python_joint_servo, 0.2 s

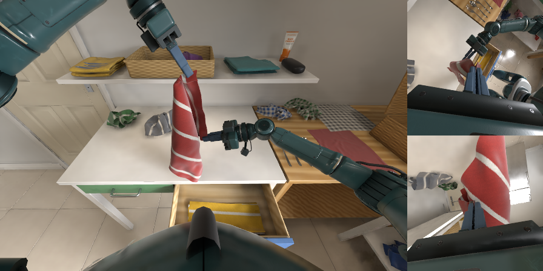R joints 52 38 -64 90 118 -40 -64, 512 -10 1019, 15 93 -33, -99 16 0, 2. L joints 104 27 -72 79 114 -90 -10, 495 42 1273, 1 -49 -87, -93 -32 16, 2. Torso joints 471. Base. Head 0 43. Camera 112 0 1404, 73 0 -68, 0 -100 0
right.servo_j([0.906, 0.659, -1.113, 1.576, 2.067, -0.697, -1.115])
right.gripper.move(0.002)
left.servo_j([1.817, 0.479, -1.264, 1.380, 1.992, -1.575, -0.171])
left.gripper.move(0.002)
torso.move(0.471)
base.move(0.000, 0.000, 0.000)
head.move(0.000, 0.750)

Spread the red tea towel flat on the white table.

right.servo_j([0.953, 0.733, -1.141, 1.649, 2.021, -0.723, -1.033])
right.gripper.move(0.000)
left.servo_j([1.817, 0.487, -1.265, 1.437, 1.958, -1.582, -0.238])
left.gripper.move(0.000)
head.move(0.002, 0.748)
